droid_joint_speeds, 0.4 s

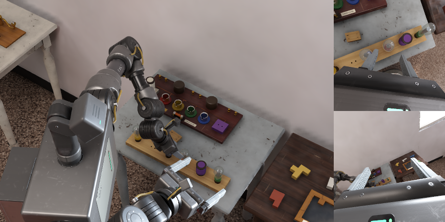R joints 137 45 -83 144 -49 -12 -14, 409 -64 720, 60 73 -32, 74 -66 -12, 110. L joints 10 77 -63 133 -23 -67 -53, 310 434 146, 44 22 -87, 45 -89 0, 59. Torso joints 914. Base. Camera 388 -764 1798, -6 65 -76, 100 8 -1

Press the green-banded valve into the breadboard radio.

[-0.02, 0.01, 0.00, -0.01, 0.01, 0.00, -0.03, 0.00, 0.34, -0.03, 0.21, -0.35, -0.27, 1.01, -1.10, 0.47, 0.000, 0.000, 0.000, 0.000]
